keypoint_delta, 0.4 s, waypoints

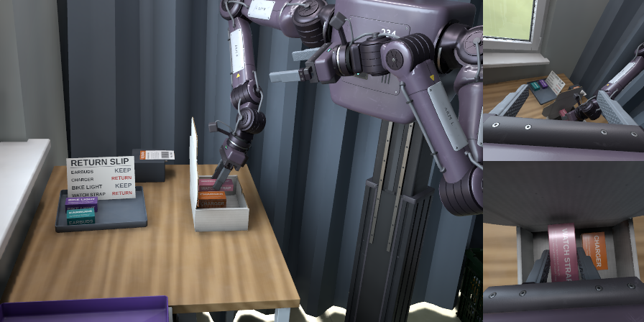R -35 679 1447, -43 90 -7, -16 0 99, 41. L 117 274 1204, -82 27 51, 46 -22 86, 110. Base. Camera 792, 2 39 92, 100 -6 0

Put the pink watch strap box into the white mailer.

R498504489501502507504502498 L502500501499499500499499500 B500500500
